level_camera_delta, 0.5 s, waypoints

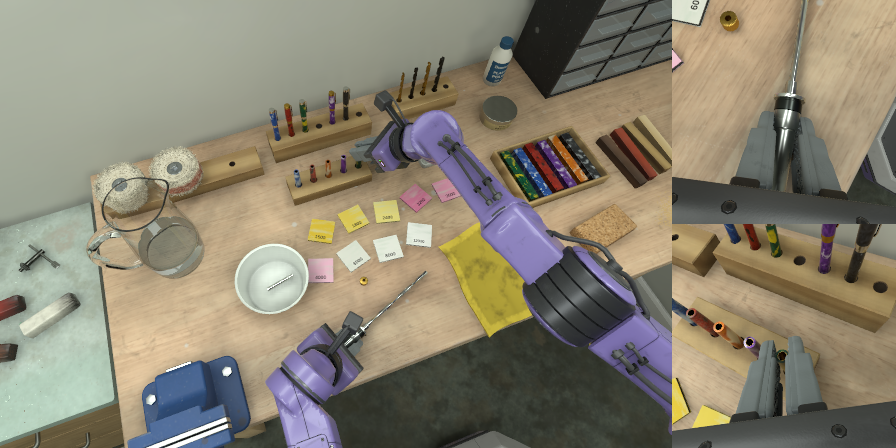R 36 733 533, -59 71 40, 56 0 83, 10. L 10 797 161, 34 83 45, 65 14 -74, 19. Camera 818, -2 89 45, 100 2 0

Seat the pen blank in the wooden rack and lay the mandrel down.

R500513500500500500515 L500499500500500500515
